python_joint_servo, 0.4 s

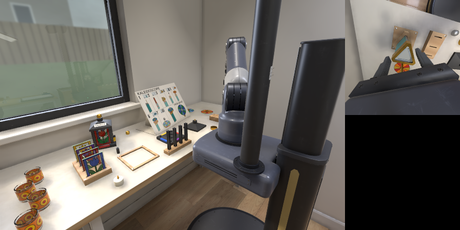R joints 59 62 39 0 78 -89, 388 -541 166, 0 0 -100, -50 87 0, 70. Torso joints 539. Base. Camera -219 605 451, 70 -63 -33, -68 -73 -5
arm.servo_j([1.026, 1.090, 0.688, 0.001, 1.363, -1.550])
arm.gripper.move(0.070)
torso.move(0.539)
base.move(0.000, 0.000, 0.000)

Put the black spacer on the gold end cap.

arm.servo_j([0.997, 0.963, 0.720, 0.001, 1.458, -1.504])
